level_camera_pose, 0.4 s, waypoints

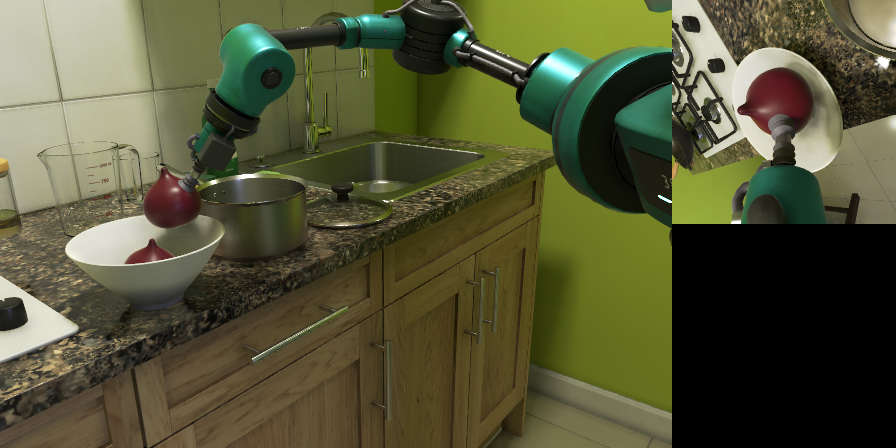R -197 187 722, -58 81 6, 77 52 37, 0. Camera 323, -1 32 95, 100 3 0
R451547430442581506577552537000

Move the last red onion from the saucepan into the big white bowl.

R450554430441581504575553540040
